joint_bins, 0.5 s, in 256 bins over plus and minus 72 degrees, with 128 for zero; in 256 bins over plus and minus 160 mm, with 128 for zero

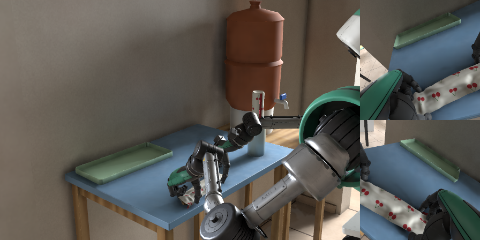R joints 60 33 -65 92 41 -58 50, 579 -40 15, -4 21 -98, 98 19 0, 29, tips 15 16 124, 15 76 125, 6 44 74, -10 40 66, -22 39 60. L joints 41 38 -46 106 24 -71 64, 552 122 16, 4 -23 -97, -98 -19 0, 29, tips 15 -15 124, 15 -74 125, 6 -43 74, -10 -40 66, -22 -39 60. Torso joints 234. Base. Camera -282 1044 665, 65 -70 -31, -73 -68 -1

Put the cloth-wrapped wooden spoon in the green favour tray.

129 127 128 126 129 128 127 47 128 133 128 128 122 128 128 128 128 128 128 128 128 128 128 128 128 128 128 128 128 128 20 128 124 128 128 134 128 128 128 128 128 128 128 128 128 128 128 128 128 128
